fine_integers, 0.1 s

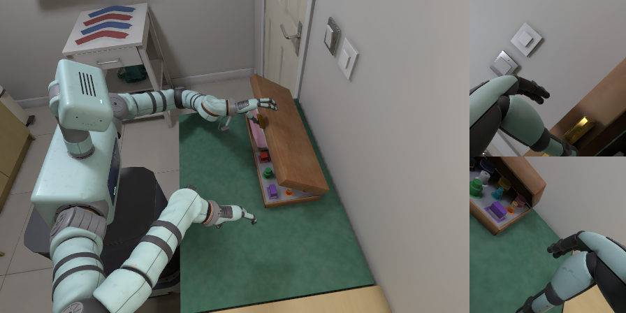R 507 -219 153, 9 0 -100, 100 0 9, 81, tips 13 -11 103, 18 88 105, 3 90 105. L 673 152 194, 70 -1 -71, -71 1 -70, 75, tips 13 5 104, 18 -83 105, 4 -83 105. Base. Camera 512 -532 883, 3 60 -80, 99 -14 -7
50704,-21866,15254,21810,21706,968,8060,1263,-1058,10322,1784,8800,10463,329,8985,10533,67328,15232,19424,-17551,17724,-7289,7537,1265,491,10425,1791,-8288,10526,363,-8324,10493,0,0,0

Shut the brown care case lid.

50690,-21867,15265,21811,21706,975,8060,1274,-1020,10339,1779,8869,10457,336,9009,10507,66751,15236,18555,-17560,17736,-7287,7437,1268,457,10460,1783,-8250,10521,368,-8344,10492,0,-5,-2
